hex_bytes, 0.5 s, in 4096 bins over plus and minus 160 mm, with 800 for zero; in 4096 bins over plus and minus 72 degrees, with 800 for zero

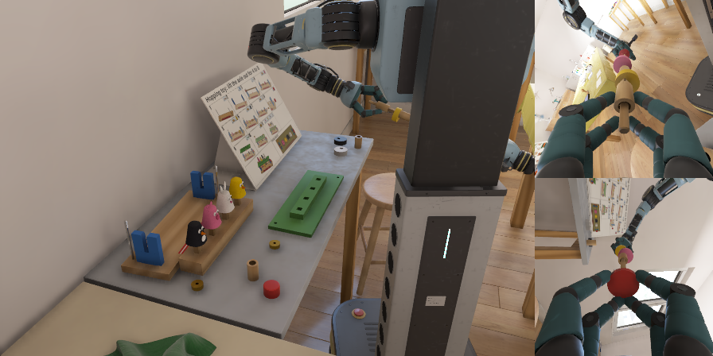R 587 541 1220, -81 -23 54, 16 -97 -18, 28, tips 19 -23 130, 19 21 130, -19 5 130, -19 -4 131. L 352 487 1379, 86 35 -36, -49 75 -44, 19, tips 19 19 131, 19 -17 131, -19 -11 128, -19 9 128. Base. Camera 631, -1 47 88, 100 3 0

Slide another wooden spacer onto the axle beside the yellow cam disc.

800800800800800800E2A800800800800800800800800800800800800802800813800800800F5D80080080080080F7FD800800800800800800800800800
